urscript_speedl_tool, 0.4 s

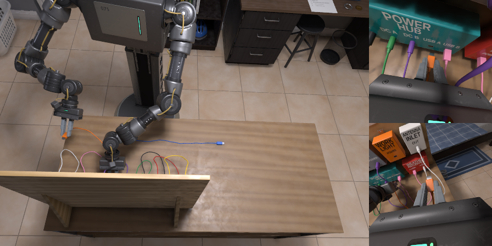R -466 1052 471, -15 57 -80, -98 0 19, 17. L -259 1206 297, 0 73 -68, -100 0 1, 17. Base. Camera 1261, 6 89 46, 100 -7 0

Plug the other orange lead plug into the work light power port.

speedl(in_tool([-0.001, 0.000, 0.000, 0.00, 0.00, 0.00]), a=5) # right
rq_move(255) # right
speedl(in_tool([0.031, -0.013, 0.017, -0.01, 0.01, -0.01]), a=5) # left
rq_move(255) # left
set_base([0.000, 0.000, 0.000])
